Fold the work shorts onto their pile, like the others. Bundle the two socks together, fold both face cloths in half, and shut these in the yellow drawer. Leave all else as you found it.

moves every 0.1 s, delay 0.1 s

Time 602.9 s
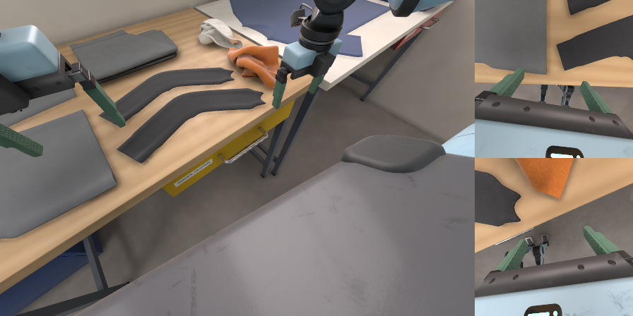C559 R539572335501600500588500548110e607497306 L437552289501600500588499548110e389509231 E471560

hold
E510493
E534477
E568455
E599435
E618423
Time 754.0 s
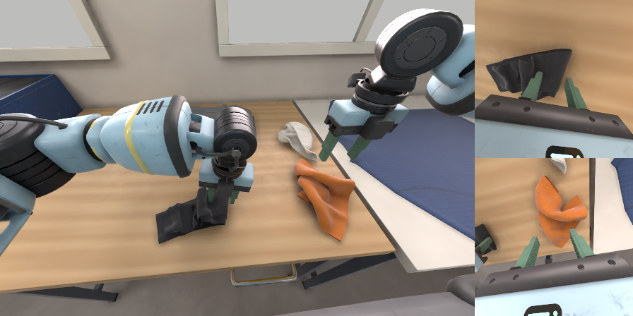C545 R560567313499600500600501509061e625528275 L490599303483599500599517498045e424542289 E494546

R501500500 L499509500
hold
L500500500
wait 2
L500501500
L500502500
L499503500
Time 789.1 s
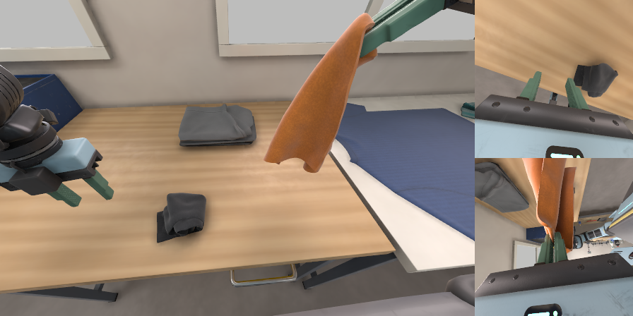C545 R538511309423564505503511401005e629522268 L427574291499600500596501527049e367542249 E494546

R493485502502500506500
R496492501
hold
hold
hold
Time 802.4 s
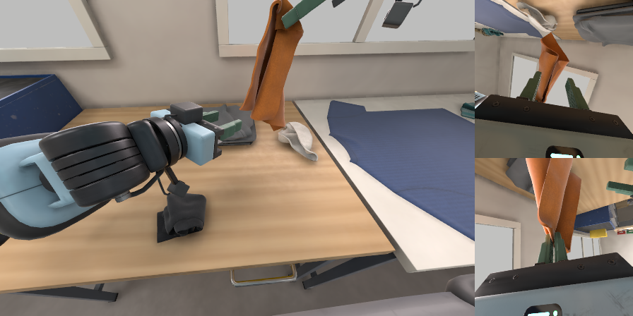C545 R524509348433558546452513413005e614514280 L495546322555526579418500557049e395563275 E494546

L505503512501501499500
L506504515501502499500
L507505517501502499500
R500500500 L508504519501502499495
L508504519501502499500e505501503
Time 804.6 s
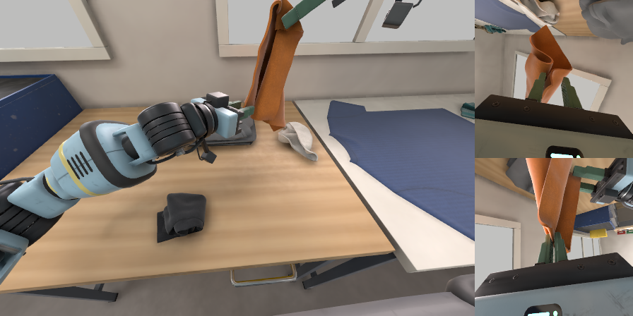C545 R524509348433558546452513413005e614514280 L505552346562521576423500563032e405567279 E494546

L504499502
L503499501500500500497
L501499500500500500497
hold
hold
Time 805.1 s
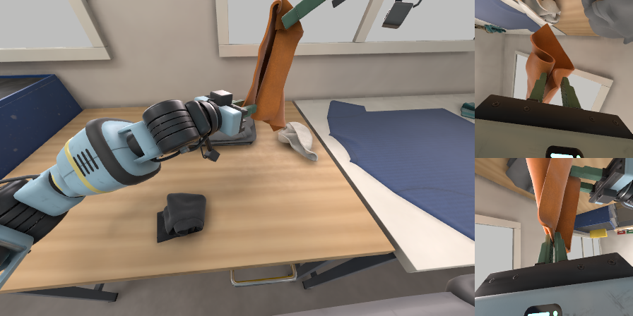C545 R524509348433558546452513413005e614514280 L507551346562521576423500563029e406567280 E494546

hold
hold
L501500499500500500486
L502500499500500500471
L503500498
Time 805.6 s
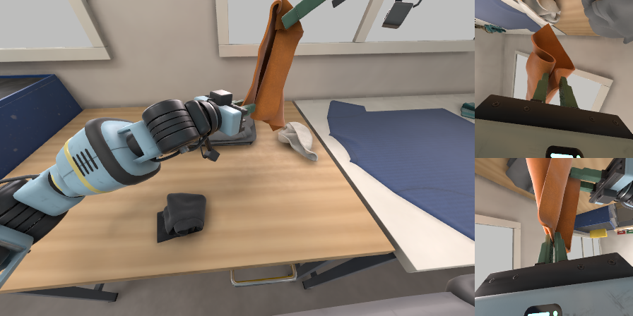C545 R524509348433558546452513413005e614514280 L507551346562521576423500563008e406567280 E494546

L503500499
L502500499e499497501
hold
hold
hold
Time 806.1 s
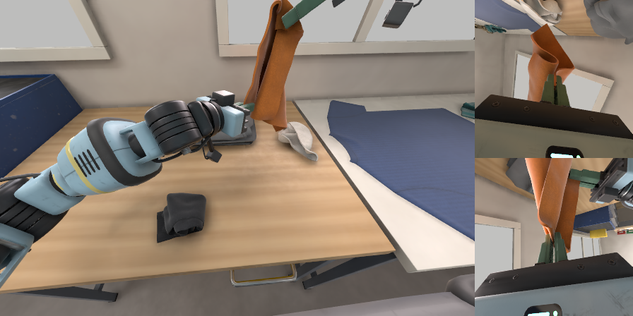C545 R524509348433558546452513413005e614514280 L508551345562521576423500563003e406566280 E494546

hold
hold
hold
hold
hold
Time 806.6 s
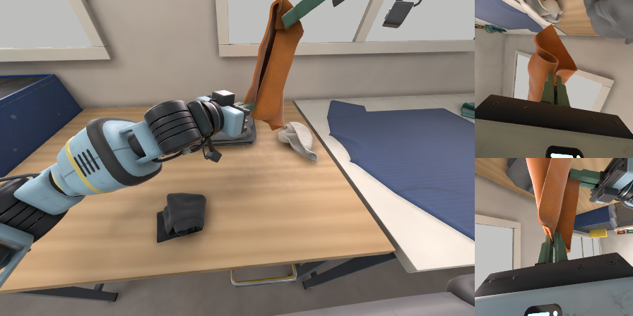C545 R524509348433558546452513413005e614514280 L508551345562521576423500563003e406566280 E494546

hold
hold
hold
hold
hold
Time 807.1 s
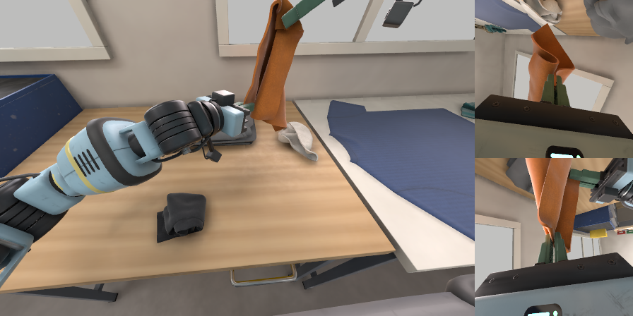C545 R524509348433558546452513413005e614514280 L508551345562521576423500563003e406566280 E494546

hold
hold
R502500499500500500500 L498499499499501502500
R504501498500499500500 L497497497498502504500
R507501497499497499500 L495494495497504507500
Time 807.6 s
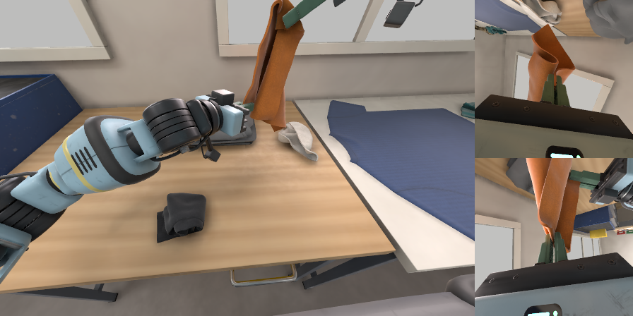C545 R525509347433558546452513413005e614514280 L507551345562523575423499564003e406565280 E494546

R509502496499495499500 L494492494496505509500
R510503495499495499500e505502497 L492492493494505511500
R510503494498495498500e505501496 L492492493494506512500
R511502494498495498500e504501497 L492490492494506512500
R510504494498495498500 L492490492494506511500
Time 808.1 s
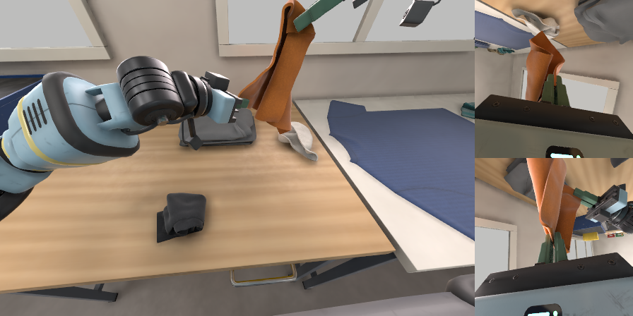C545 R530510344431561538461512409005e617515278 L503546341563542565431492572003e401548281 E494546

R510505494498495498500 L492491492494506511500
R509504494498494498500 L493491492494506512500
R509504494498494498500 L494491492494506512500
R509505493498494499500 L495491492494507512500
R508505493498495499500 L495492492494506511500
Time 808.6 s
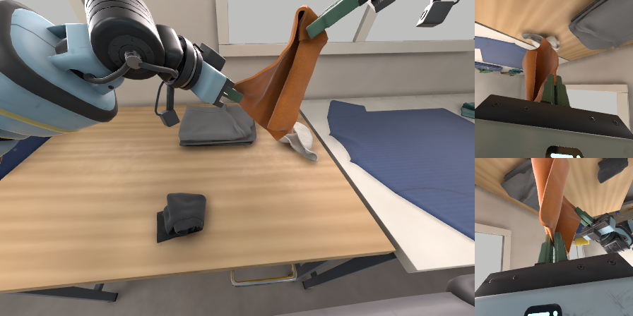C545 R535513341429564528471510405005e619517277 L500541337559562552443487581003e402535281 E494546

R507505493498495498500 L495491492494506511500
R507505493499494498500 L496491491494506511500
R507506494499494498500 L497491492494506512500
R507506493498494498500 L498492492494506512500
R506506493498494498500 L497492491494506511500
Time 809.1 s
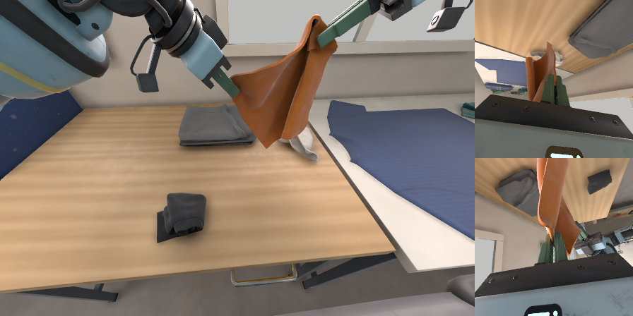C545 R539516337429568519481508402005e620519277 L498536332549579538455486588003e409525282 E494546

R506506493498495499500 L497492491494506511500
R505507492498495499500 L497492492494506512500
R506508492498494498500 L498492492494506512500
R506508492498494498500 L498492492494506511500
R505508492498494498500 L497491492495506511500
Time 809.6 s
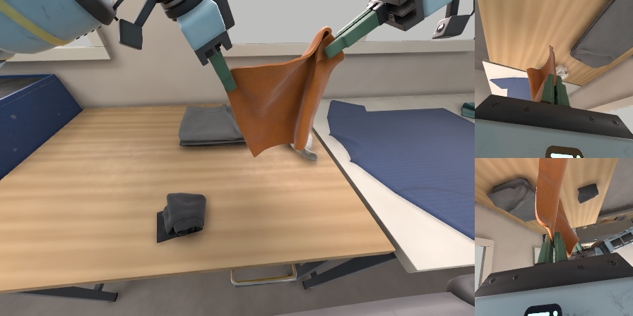C545 R542520333429570510491505401005e622521276 L496532328534591523468488594003e418516283 E494546

R504509492499495498500 L497491492495506511500
R505509491499495498500 L497492492494506512500
R505509491498494499500 L498492491494506512500
R504509491498494499500 L498492492494506511500e520483496
R503510492498494498500 L498492492494506511500e520481494
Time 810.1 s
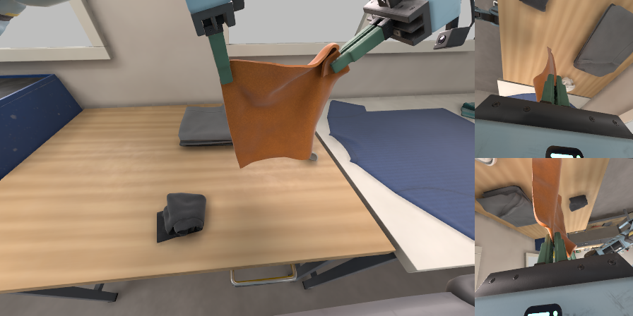C545 R545524329431572502500503400005e623523275 L495527323518598511480492598003e426510282 E494546

R503510492498495498500 L497492493494506511500e521481493
R503509492498495498500 L498493493495505510500e519486494
R502507494499496499500 L499495495496504507500e515489495
R501505496 L499496497498503505500e510492496
R500503498500499500500 L499498498e504496498
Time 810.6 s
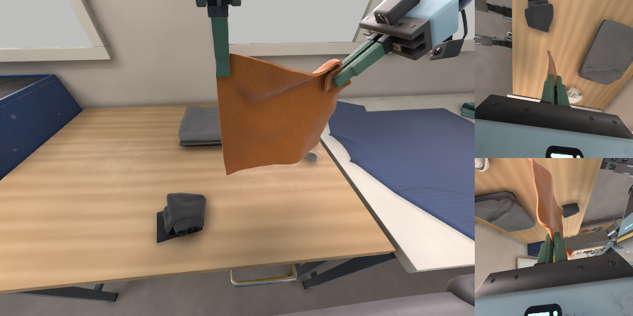C545 R546529325433574495509500400005e624525275 L494524320501600501491499600003e437501279 E494546

R500501499
L500500500499500500500
hold
hold
hold
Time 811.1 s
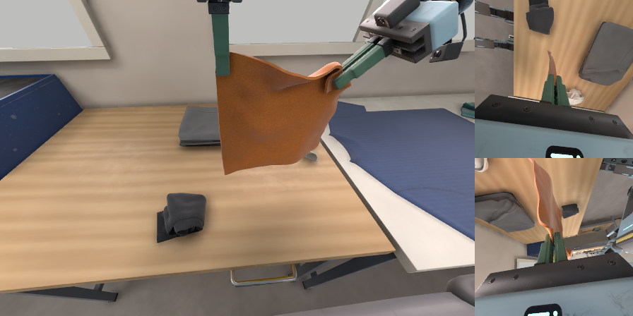C545 R546529325433574494509501400005e624526275 L494524320500600500491500600003e438501279 E494546

hold
hold
hold
hold
hold
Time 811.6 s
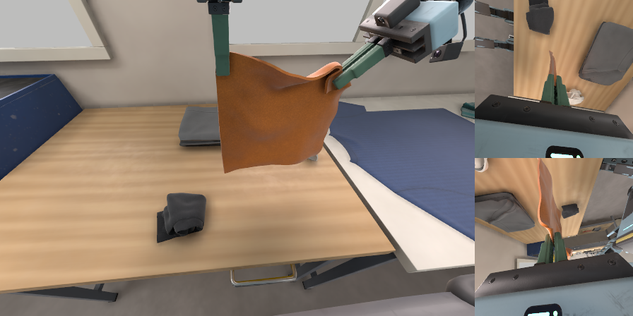C545 R546529325433574494509501400005e624526275 L494524320500600500491500600003e438501279 E494546

hold
hold
hold
hold
hold
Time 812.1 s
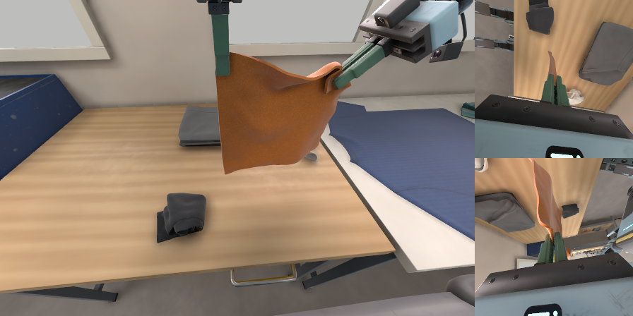C545 R546529325433574494509501400005e624526275 L494524320500600500491500600003e438501279 E494546

hold
hold
hold
hold
hold
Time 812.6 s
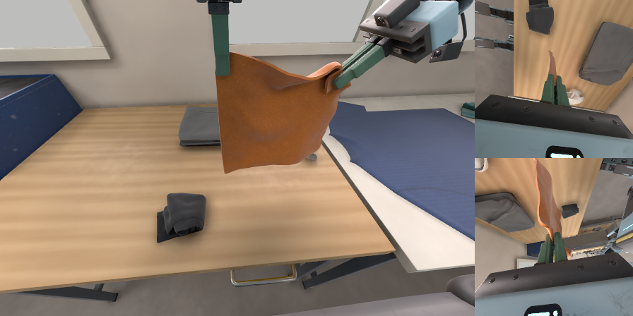C545 R546529325433574494509501400005e624526275 L494524320500600500491500600003e438501279 E494546

hold
hold
hold
hold
hold
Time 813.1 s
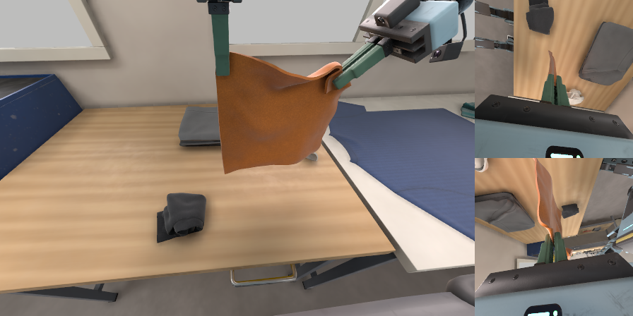C545 R546529325433574494509501400005e624526275 L494524320500600500491500600003e438501279 E494546

hold
B499499500
B491495500
B477489501
B464482501
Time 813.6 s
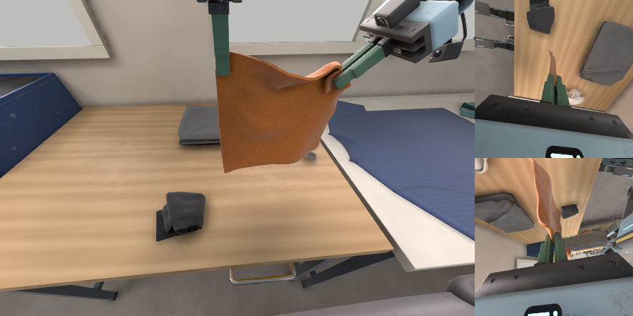C546 R546530325433574494509500400005e625525273 L494524320500600499491501600003e439500277 E494546

B455478501
B453477501
B457479501
B467484500
B481490500
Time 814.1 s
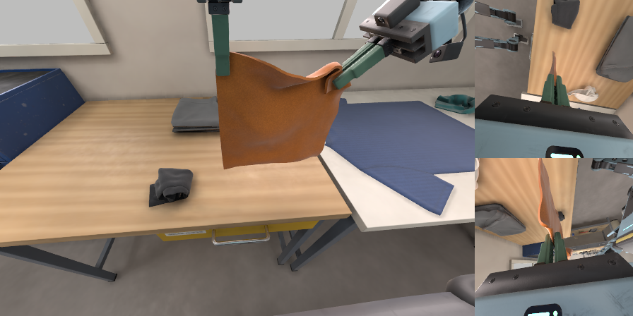C545 R546529325433574495509501400005e624526275 L494523320500600501491499600003e437501279 E494546

hold
R498502504499499499500
R498501503
hold
hold
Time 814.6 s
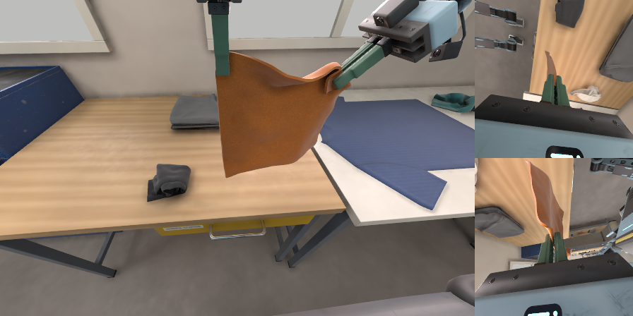C545 R546529325433574494510500400005e624525275 L494524320500600500491500600003e438501279 E494546

hold
hold
hold
hold
hold
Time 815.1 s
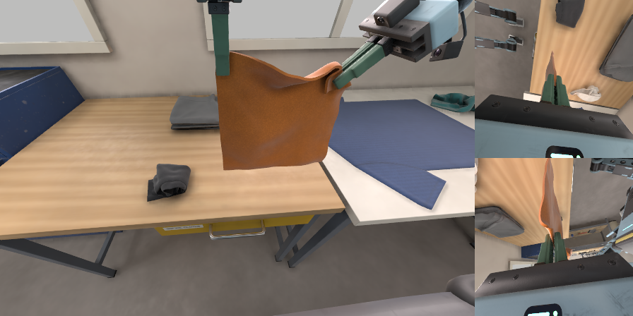C545 R546529325433574494509500400005e624525275 L494524320500600500491500600003e438501279 E494546

hold
hold
hold
hold
hold
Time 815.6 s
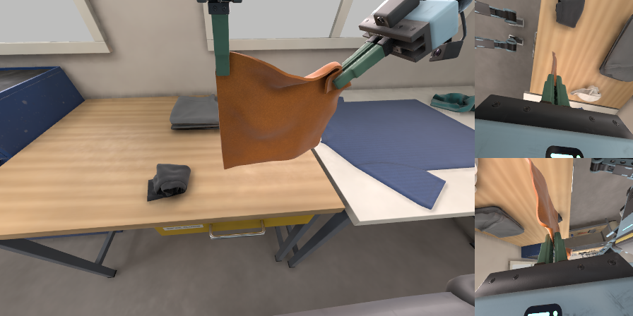C545 R546529325433574494509500400005e624525275 L494524320500600500491500600003e438501279 E494546

hold
hold
hold
hold
hold
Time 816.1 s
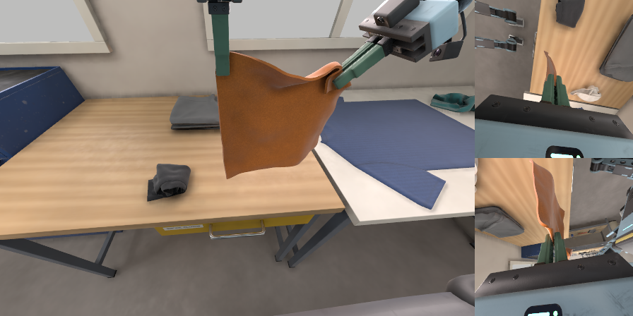C545 R546529325433574494509500400005e624525275 L494524320500600500491500600003e438501279 E494546

hold
hold
hold
hold
hold
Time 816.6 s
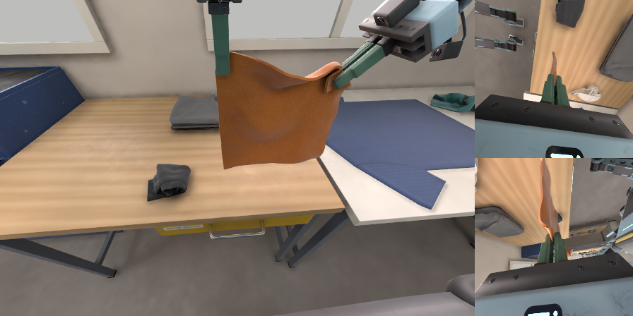C545 R546529325433574494509500400005e624525275 L494524320500600500491500600003e438501279 E494546

hold
hold
hold
hold
hold
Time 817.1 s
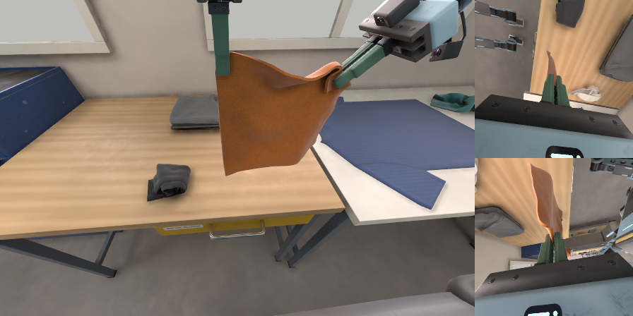C545 R546529325433574494509500400005e624525275 L494524320500600500491500600003e438501279 E494546

hold
hold
hold
hold
hold
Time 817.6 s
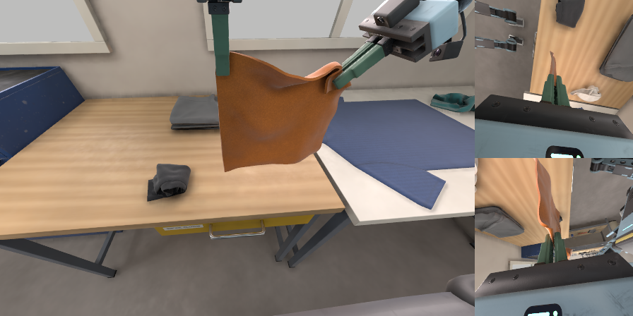C545 R546529325433574494509500400005e624525275 L494524320500600500491500600003e438501279 E494546

hold
hold
hold
hold
hold
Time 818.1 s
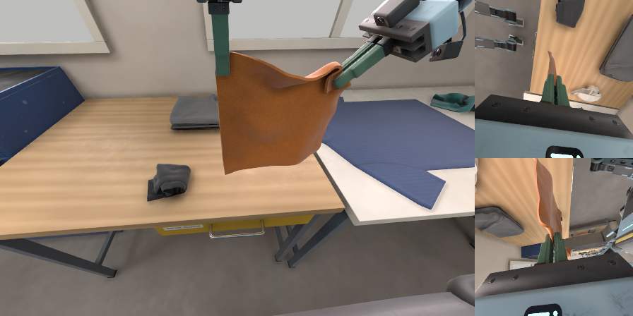C545 R546529325433574494509500400005e624525275 L494524320500600500491500600003e438501279 E494546

hold
hold
hold
hold
hold
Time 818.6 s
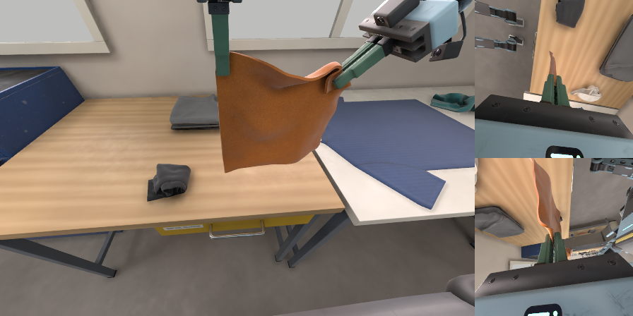C545 R546529325433574494509500400005e624525275 L494524320500600500491500600003e438501279 E494546

hold
hold
R498501497 L497501497
R496502493 L493502493500500499500
R492503489 L489503489499500498500
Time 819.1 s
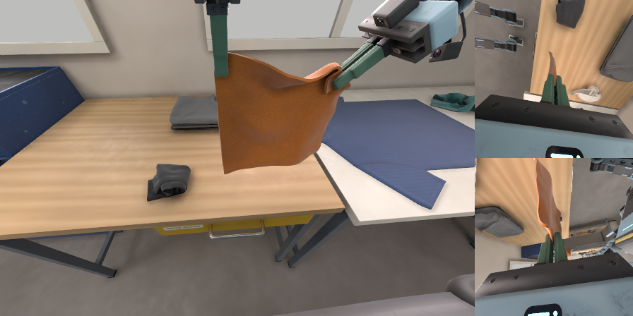C545 R545530323433574494509500400005e624526274 L493524318500600500491500600003e435501279 E494546

R490504486 L487505486499501498500
R489505484 L485506484499501497500
R489505483 L483505482498500497500
R487505482 L482505482498500497500
R487505482 L483506482498500497500
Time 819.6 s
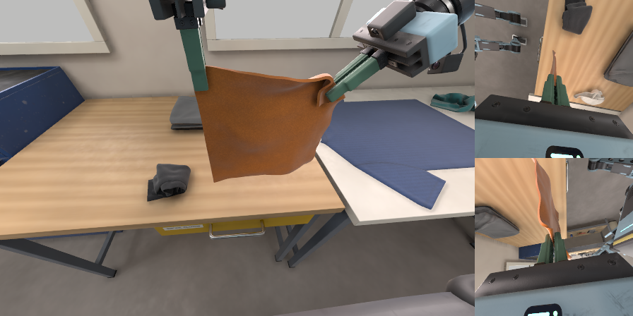C545 R539532315434574494509500400005e627527273 L484527310505600499491501600003e420504278 E494546

R488505482 L483506482
R488505482 L483506482499501498500
R488505483 L483505482499501497500
R488505483 L482505483498500497500
R489505484 L483505484498500498500
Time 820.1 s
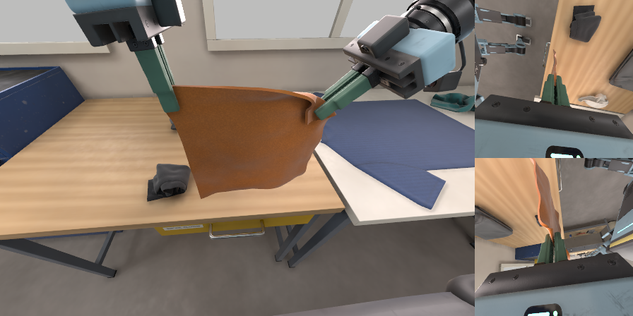C545 R533535306434575494509500400005e627527272 L476530301510599498491503600003e408507276 E494546

R491505485 L485505485498500498500
R494503489e502497497 L488503488
R496502492 L490502492499500500500
L494501496
R501500500
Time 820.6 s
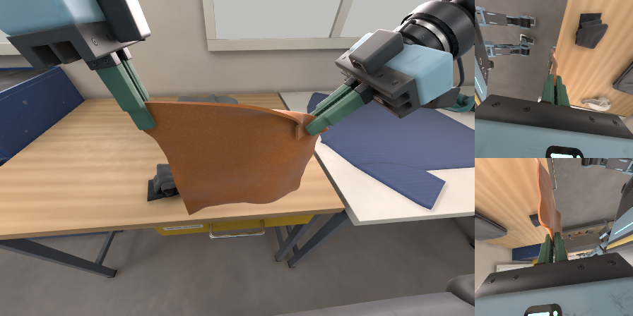C545 R528537300434575494509500400005e628526271 L470532294514599497491505600003e398511272 E494546

hold
hold
R502499501500500500500 L498500500
hold
hold
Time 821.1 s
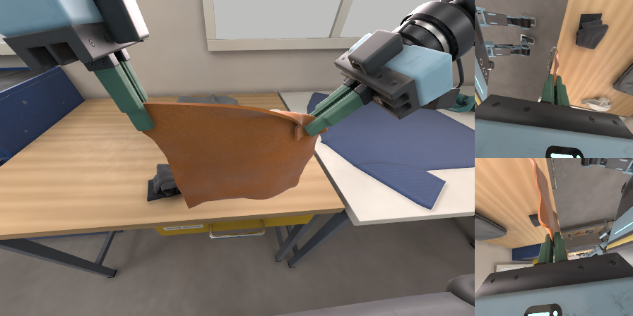C545 R528537300433574494509500400005e628526271 L470532294514599497491505600003e398511272 E494546

hold
hold
hold
hold
hold
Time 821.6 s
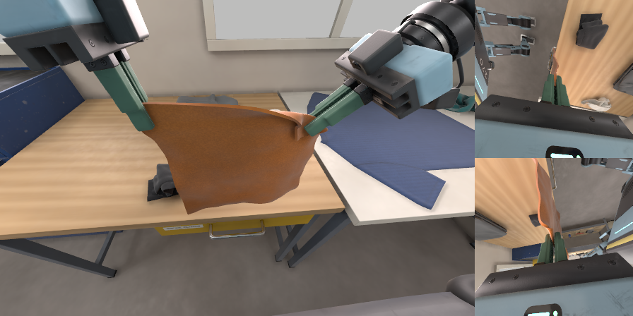C545 R528537300433574494509500400005e628526271 L470532294514599497491505600003e398511272 E494546

hold
hold
hold
hold
hold
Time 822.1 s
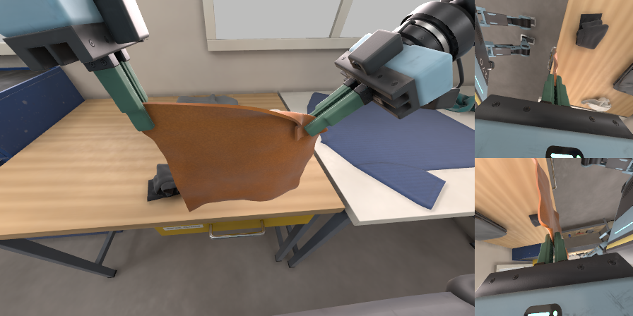C545 R528537300433574494509500400005e628526271 L470532294514599497491505600003e398511272 E494546

hold
hold
hold
hold
hold
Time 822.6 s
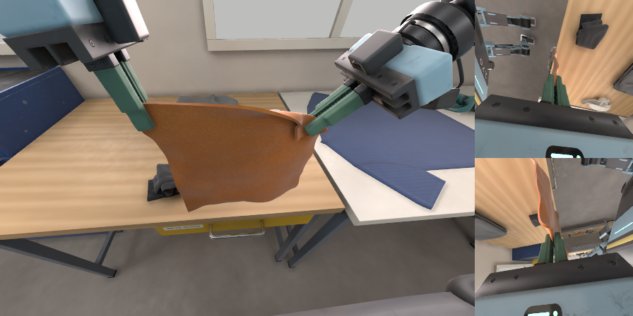C545 R528537300433574494509500400005e628526271 L470532294514599497491505600003e398511272 E494546

hold
hold
hold
hold
hold
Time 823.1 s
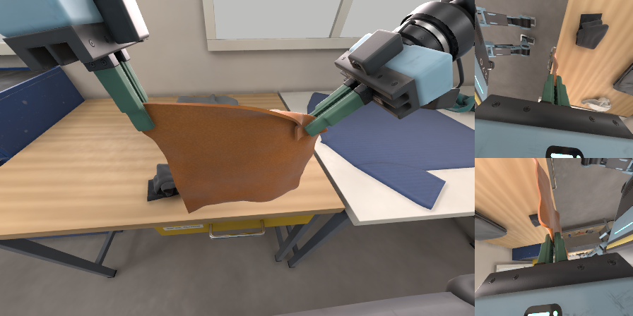C545 R528537300433574494509500400005e628526271 L470532294514599497491505600003e398511272 E494546

hold
hold
hold
hold
hold
R502503504 L498502504
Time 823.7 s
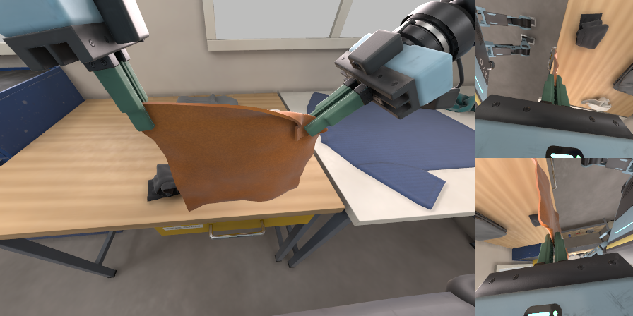C545 R528537300433574494509500400005e628526271 L470532294514599497491505600003e398511272 E494546

R501507507 L498505507499501503500e503498501
R500511511 L498509511498501505500e506495501
R500514514 L498511514497500506500e508493501
R500517516 L498512516497500507500e510495503
R500517518 L497513518498500506500
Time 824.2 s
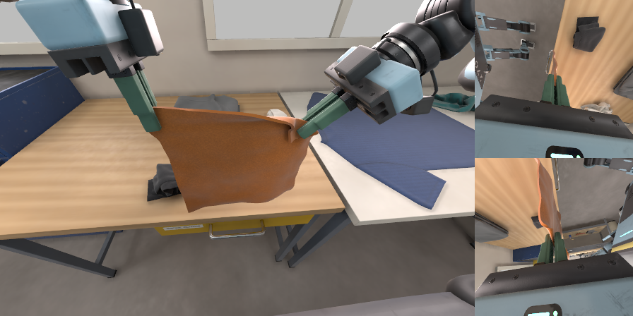C545 R527543305433574494509500400005e627529273 L470536300507599493492508599003e402509273 E494546

R500517519 L497514519499500504500
R499516520500500499500 L498515520
R499516521500500498500 L497515521e505502504
R500515522500500498500 L497515522e505497501
R500515522501500498500 L497514522e505499502
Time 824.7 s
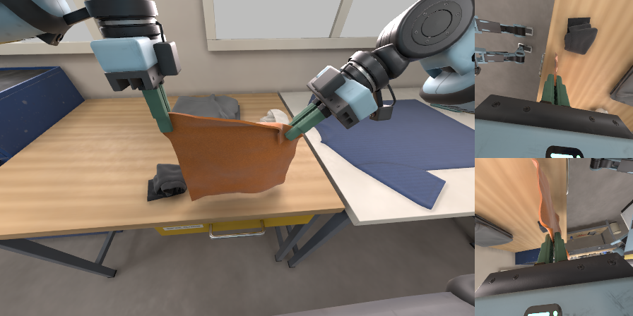C545 R526552315434575493510500400005e623532278 L469545310504600492491509599003e405510275 E494546

R501515521 L496514521
R500515521500501498500 L496515521
R500516521 L497516521
R500517521500500498500 L497516521501500502500
R501517520501500498500 L497515520
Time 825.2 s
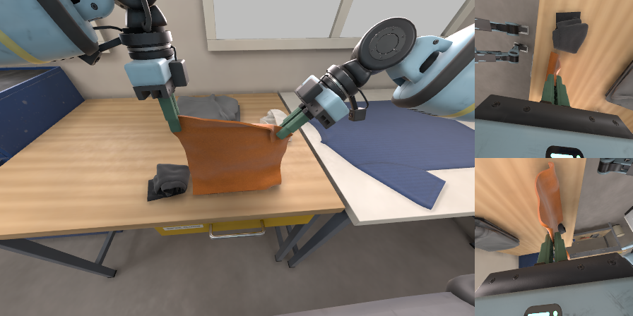C545 R525559325436577494509499400005e620534281 L468552320504600492491508599003e407514278 E494546

R501517520501500497500 L497516520
R500517520e490500508 L497516520501501501500
R500517520500500498500e488501509 L496517520
R500517520500500497500 L496517520501500501500
R500517520 L497516520
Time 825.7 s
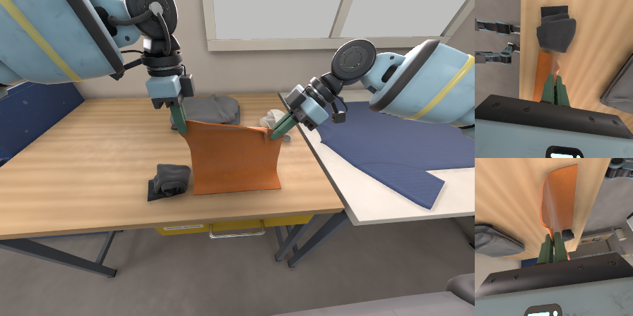C545 R524569336439579494509499400005e614537286 L467562331503600493492507599003e411519282 E494546

R501519520501500498500 L497518520501500502500
R501517520501500497500 L497517520502500502500
R501517520 L497517519
R500517520500500497500 L496516520502500501500
R500517519500500497500 L496517520502500502500
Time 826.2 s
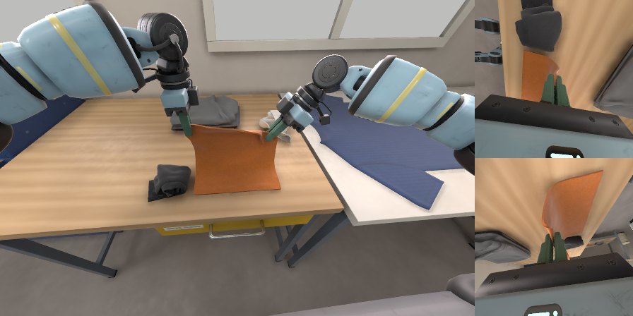C545 R523579347442581494509499400005e605541292 L466572342502600496492505600003e416525285 E494546

R501517519501500497500 L496517520502500502500
R501517520501500497500 L497517519502500502500
R500517520501501497500 L497516519
R501517519501501497500 L497516520502500501500
R501516519500500497500 L497517520502500501500
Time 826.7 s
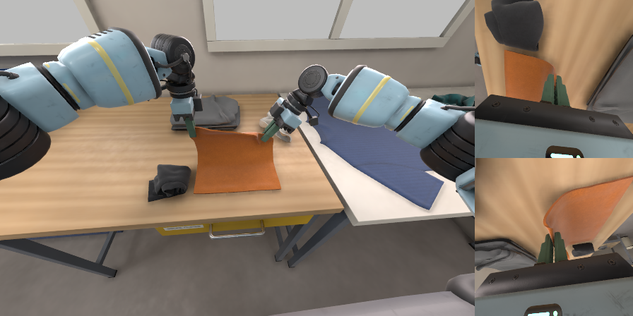C545 R522588357446584495509500400005e596545296 L465581352501600498491502600003e423530288 E494546

R501516519500500496500 L497517519
R500516518501500496500 L496518519501500502500
R501515518501500496500 L496517519
R501514517501500496500 L497516517
R501513515501500496500 L497515516
